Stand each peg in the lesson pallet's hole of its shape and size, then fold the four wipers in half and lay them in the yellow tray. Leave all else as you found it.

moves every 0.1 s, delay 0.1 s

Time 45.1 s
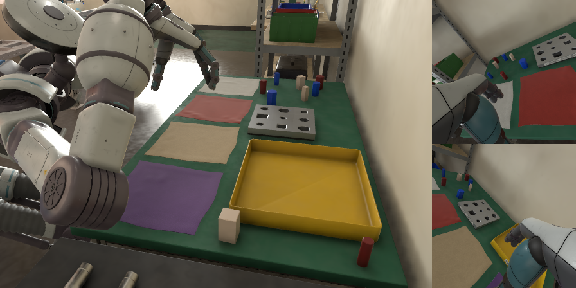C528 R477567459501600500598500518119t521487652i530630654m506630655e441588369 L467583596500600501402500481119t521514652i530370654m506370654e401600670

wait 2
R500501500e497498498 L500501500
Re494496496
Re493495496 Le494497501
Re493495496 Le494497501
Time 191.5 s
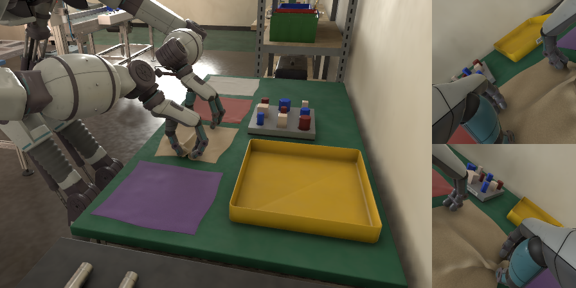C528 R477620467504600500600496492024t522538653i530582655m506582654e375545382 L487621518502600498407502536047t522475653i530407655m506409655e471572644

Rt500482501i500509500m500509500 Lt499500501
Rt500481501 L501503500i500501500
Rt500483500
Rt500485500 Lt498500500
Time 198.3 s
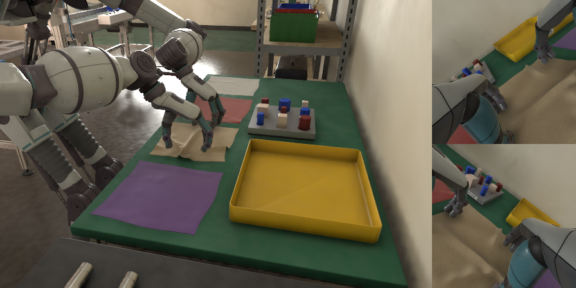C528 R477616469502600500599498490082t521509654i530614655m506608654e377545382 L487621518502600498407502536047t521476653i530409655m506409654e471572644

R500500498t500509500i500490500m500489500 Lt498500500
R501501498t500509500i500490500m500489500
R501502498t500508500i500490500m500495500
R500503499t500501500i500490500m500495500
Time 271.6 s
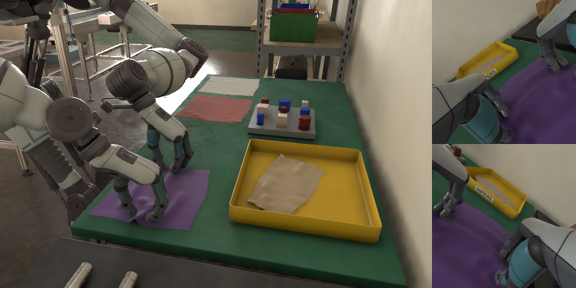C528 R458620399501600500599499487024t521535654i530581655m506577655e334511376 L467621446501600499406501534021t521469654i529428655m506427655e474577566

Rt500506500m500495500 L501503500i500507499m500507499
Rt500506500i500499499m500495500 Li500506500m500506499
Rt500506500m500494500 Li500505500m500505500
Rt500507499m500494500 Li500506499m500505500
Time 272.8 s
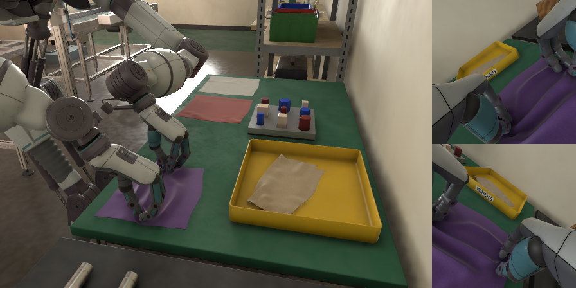C528 R457620399500600500599500487002t522547654i530576654m505563655e334511376 L467621447501600499406501534000t522454651i529442653m506440653e474578566

Rt504537481i499479491m502484492 Lt504468485
hold
Rt503535483i500483493 Lt505467485m501511494
hold
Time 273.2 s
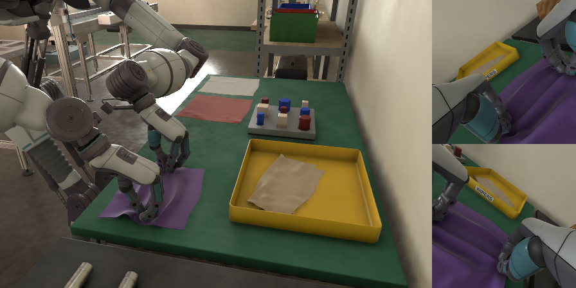C528 R458620399501600500599499487000t523552652i528570652m506562655e334511376 L467621447501600499406502534000t521454651i529443653m506441653e474578566

hold
Lt505466485
R499502498
R499500498 L500500500
R499498498 L500497500
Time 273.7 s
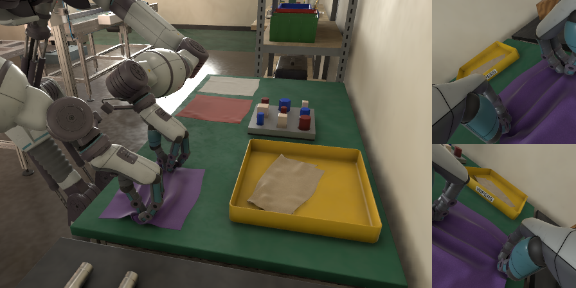C528 R457620399500600500599499487000t524553652i530570653m505561655e334511376 L467621446501600499406501534000t521454652i529443653m506441653e474578566

R500494499 L500494500
R500491500 L500491500
R500489500 L500489500
R500490500 L500490500
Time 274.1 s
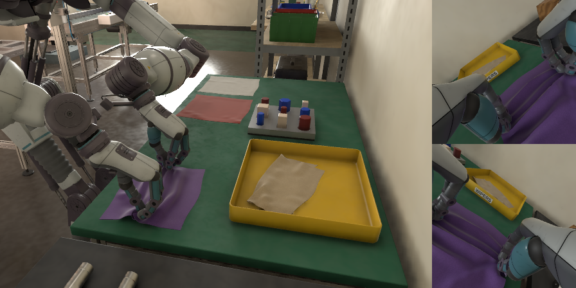C528 R457617399500600500599500487000t524554652i530571653m505561655e332510377 L467618446501600499406501534000t521454652i529443653m506441653e474577566

R500491500 L500491500
R500493500 L500493500
R500495499 L500495500
R500497499 L500497500
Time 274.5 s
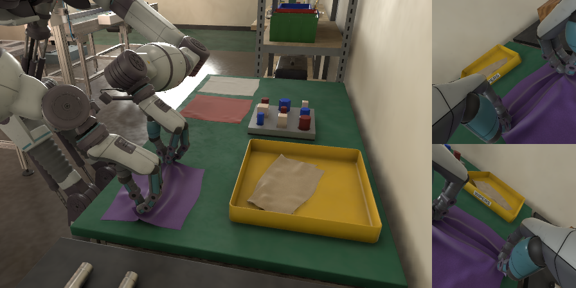C528 R457614399500600500599500487000t524554652i530571653m505561655e331508377 L467615446501600499406502534000t521454652i529443653m506441653e475576565

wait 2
R500500500
hold
L500499500
R500497500 L500496500e503496499
R500493500 L500493500e504494499
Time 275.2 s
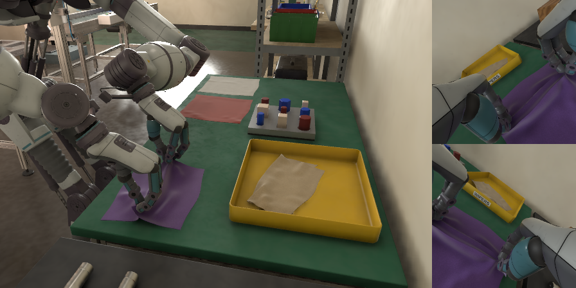C528 R457613399500600500599500487000t524554652i530571653m505561655e331508377 L467614446501600499406501534000t521454652i529443653m506441653e475575565

R501488500 L501489501
R501485500 L501485501
R501480500500499500500 L502480500
R501476500 L502477500501501501500
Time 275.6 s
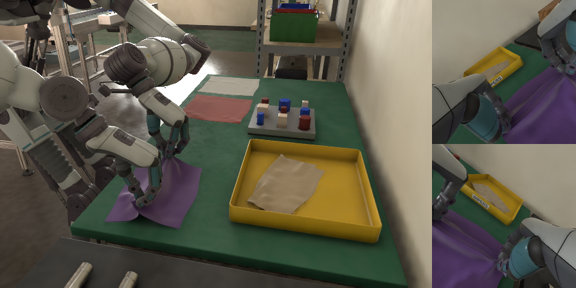C528 R458608399500600500599500487000t524554652i530571653m505561655e329506377 L468609447501600499406501534000t521454652i529443653m506441653e477573564

R502474500 L503474501e507487497
R503473501 L504472501e508486497
R506472501500499500500 L507472502500501500500e508486498
R509472502 L509473503e508487500
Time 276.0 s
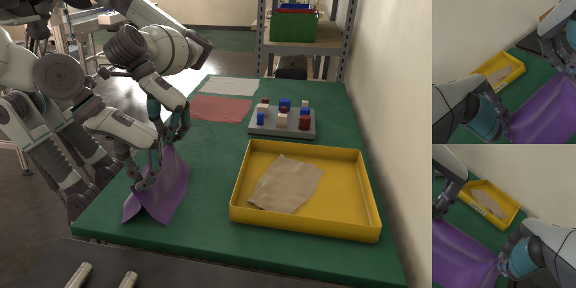C528 R458597399500600500599499488000t524554652i530571653m505561655e326504378 L469598447501600500406501535000t521454652i529443653m506441653e480567563

R512474503 L512474504e509486502
R515476504500499500500 L515475504e510485503
R516479504 L517479504501501500500e513478505
R517481504 L516481504e516472507
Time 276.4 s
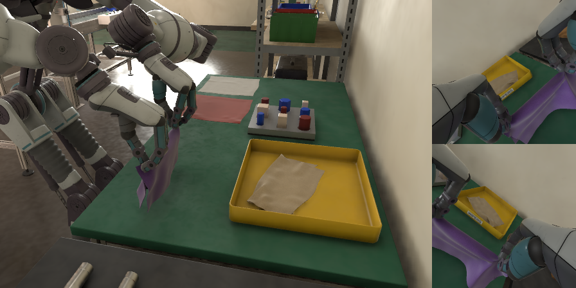C528 R464586400501600499599499490000t524554652i530571653m505561655e329505377 L474587448500600500407501536000t521454652i529442653m506441653e484560564

R515484503 L514483504e514475507
R512487503 L512487504e512478507
R508490503 L509490502e511479506
R506493501500499500500 L506492501e509481505
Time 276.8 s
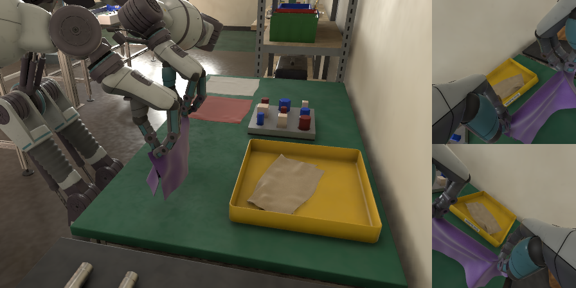C528 R469580402501600500599499490000t524554652i530571653m505561655e333507377 L480581450501600500407501536000t521454652i529442653m506441653e490550567

R503497500 L503497501e505490503
R501499500
hold
hold
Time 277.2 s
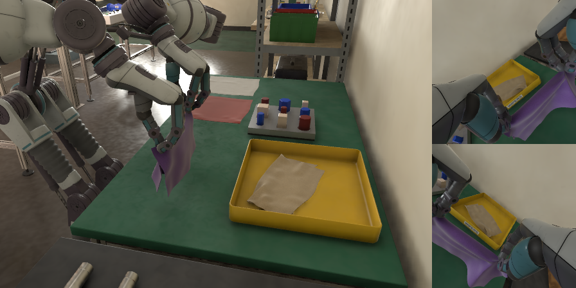C528 R470579402500600500600500491000t524554652i530571653m505561655e334507376 L481579450501600500407500536000t521454652i529442653m506441653e491547567

hold
hold
hold
hold
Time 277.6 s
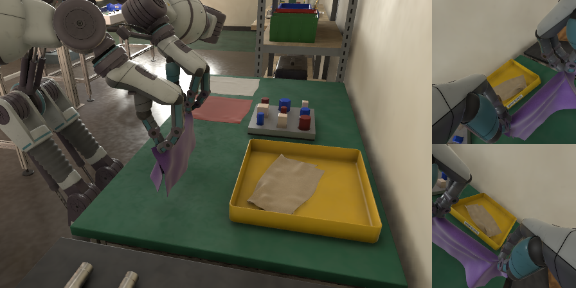C528 R470579402501600500600499491000t524554652i530571653m505561655e334507376 L481579450501600500407500536000t521454652i529442653m506441653e491547567

hold
hold
hold
hold
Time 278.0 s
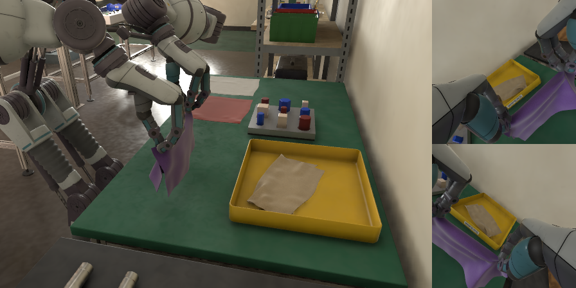C528 R470579402501600500600499491000t524554652i530571653m505561655e334507376 L481579450501600500407500536000t521454652i529442653m506441653e491547567

hold
hold
hold
hold
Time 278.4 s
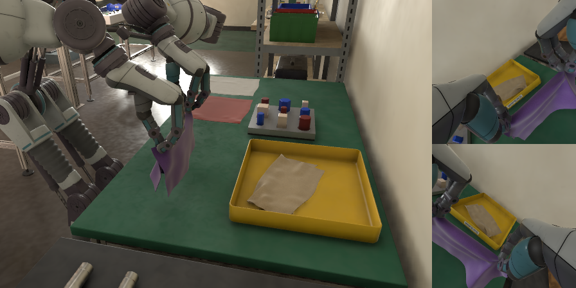C528 R470579402501600500600499491000t524554652i530571653m505561655e334507376 L481579450501600500407500536000t521454652i529442653m506441653e491547567

hold
hold
hold
hold
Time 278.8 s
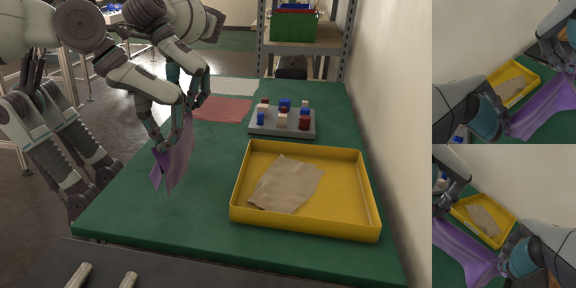C528 R470579402501600500600499491000t524554652i530571653m505561655e334507376 L481579450501600500407500536000t521454652i529442653m506441653e491547567

hold
hold
hold
R504498500 L504498501
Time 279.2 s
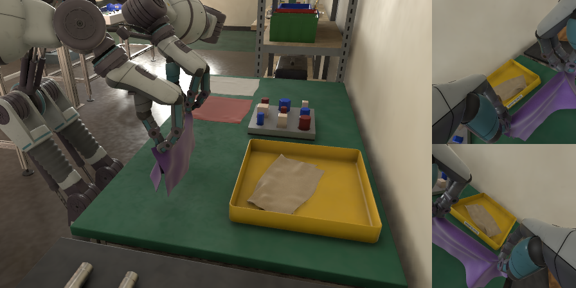C528 R470579402501600500600499491000t524554652i530571653m505561655e334507376 L481579450501600500407500536000t521454652i529442653m506441653e491547567

R509496501 L509497501
R515495501 L515495501
R519494502 L519494502
R525492503 L525491503
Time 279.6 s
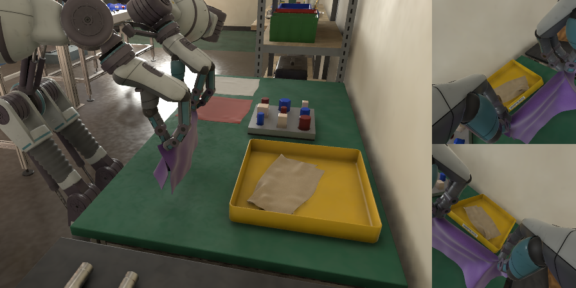C528 R476577402501600500600499491000t524554652i530571653m505561655e339510376 L487577451501600501407500536000t521454652i529442653m506441653e492546569

R529490503 L529489503e506490511
R533488503 L533488503e506488511
R535488502 L535489503e506489511
R536490502e535508499 L536490503e505490510
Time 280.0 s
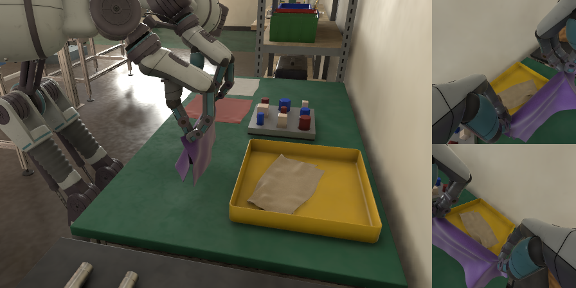C528 R489572404500600500600500490000t524554652i530571653m505561655e352515374 L500573452500600501407500536000t521454652i529442653m506441653e494542573

R536493502499500499500 L536491502e504491508
R537493501499500496500 L536493501498500498500e503492508
R536497500498500494500 L536497500498500495500
R536498499498500493500 L537499500498500493500
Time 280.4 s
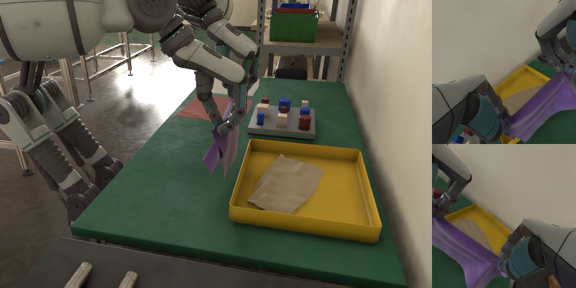C528 R505569404504600499599496491000t524554652i530571653m505561655e365518375 L515570452503600499407503536000t521453652i529442653m506441653e495538575

R536500498498500493500 L536500499498500493500
R536501498498500493500 L536501498498501493500e502496505
R536501498498500492500 L537501498498501492500e502495504
R536501498498501492500 L537501498498500492500e502497504
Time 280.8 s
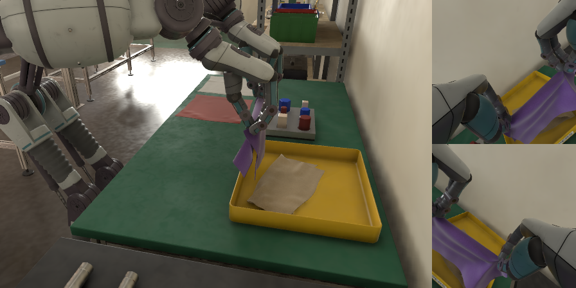C528 R520569403513599497599486491000t524554652i530571653m505561655e376522377 L531570451513599497408513537000t521453652i529442653m506441653e496536577

R536501497498501492500 L536501498497500493500e501499503
R536502497498500492500 L536502498497500493500e501499502
R536502497498500492500 L536502497498500492500
R535506496498500493500 L535506497498500492500
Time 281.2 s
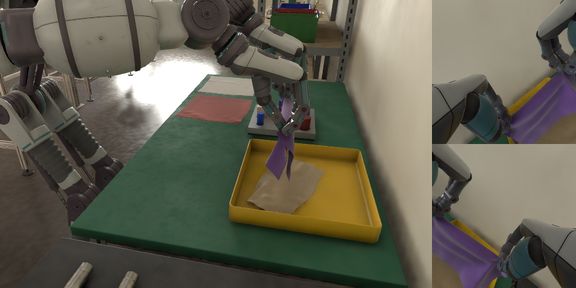C528 R536570402523597495597476491000t524554652i530571653m505561655e386526379 L547571450522597495410523536000t521453652i529442653m506441653e496535577

R535507495498500493500 L535507495498500493500
R535509494498500492500 L535509494498500493500e498503494
R534511493498500492500 L534510493498500493500e497504493
R531512492498500493500 L532511493498500493500e497504492
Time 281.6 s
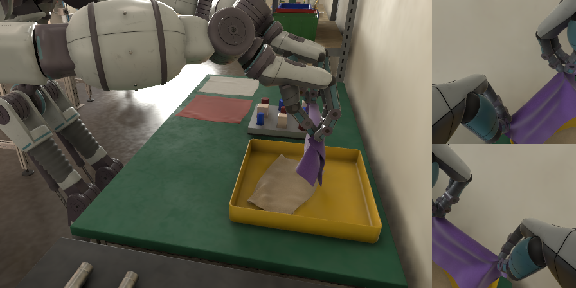C528 R551573400532594493594467492000t524554652i530571653m505561655e396531383 L562574448531595493412531536000t521453652i529442653m506441653e496536574

R529511492498500493500 L529512493498501493500e497505492
R525510494498501494500 L524511494498501494500e497505492
R520508495499501495500 L519509495498500495500e497504493
R514506496499500496500 L514506496498500496500
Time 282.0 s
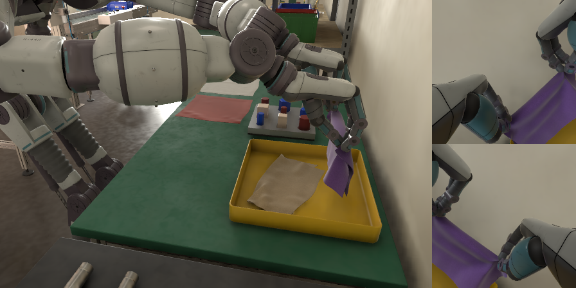C528 R562577397539592491591460492000t524554652i530571653m505561655e403535387 L573578445538592491415539535000t521453652i529442653m506441653e494538570

R509505496499500497500 L510504497499500497500
R505503498 L505503498
R502501499
hold
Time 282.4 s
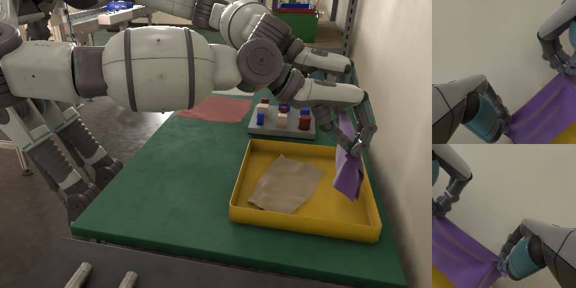C528 R565578396541591490590458492000t524554652i530571653m505561655e405537388 L576579444540591490416541535000t521453652i529442653m506441653e494538569

hold
hold
hold
hold
